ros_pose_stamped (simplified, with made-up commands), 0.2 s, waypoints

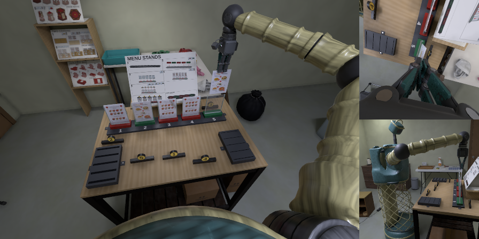R 776 -489 315, 0 -1 -100, 99 -16 0, 1. Base. Head -19 44. Camera 128 -28 674, 68 -23 -69, -32 -95 0
pose: {position: {x: 0.7761, y: -0.4888, z: 0.3145}, orientation: {x: 0.763, y: 0.646, z: -0.002, w: 0.002}}
gripper: {position: 0.0008}
base: {forward: 0.0000, left: 0.0000, turn_left: 0.000}
head: {pan: -0.330, tilt: 0.767}

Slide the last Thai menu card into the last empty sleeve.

pose: {position: {x: 0.7764, y: -0.4824, z: 0.3093}, orientation: {x: 0.763, y: 0.646, z: -0.002, w: 0.002}}
gripper: {position: 0.0000}
